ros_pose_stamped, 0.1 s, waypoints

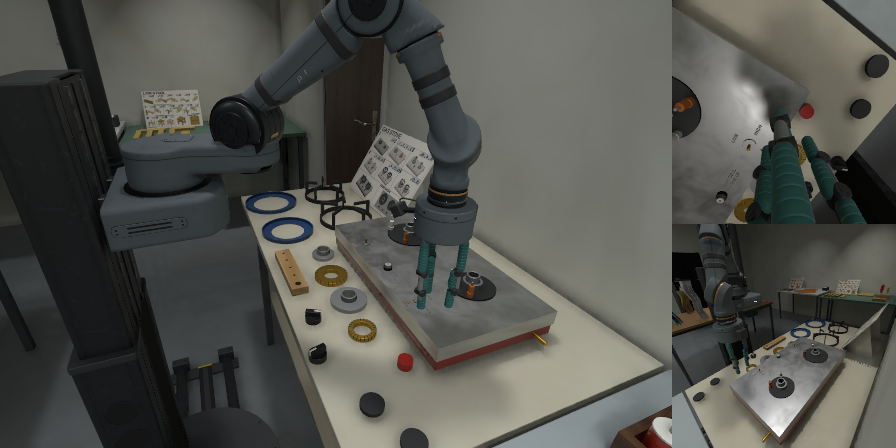R 495 -267 148, 1 0 -100, -30 -95 0, 46. Base. Camera 109 -728 588, 33 83 -45, 93 -37 1
pose: {position: {x: 0.4950, y: -0.2671, z: 0.1482}, orientation: {x: -0.988, y: 0.152, z: -0.006, w: 0.000}}
gripper: {position: 0.0456}
base: {forward: 0.0000, left: 0.0000, turn_left: 0.000}

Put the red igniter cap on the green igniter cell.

pose: {position: {x: 0.4448, y: -0.2811, z: 0.1179}, orientation: {x: -0.972, y: 0.234, z: 0.000, w: 0.001}}
base: {forward: 0.0001, left: 0.0003, turn_left: -0.001}
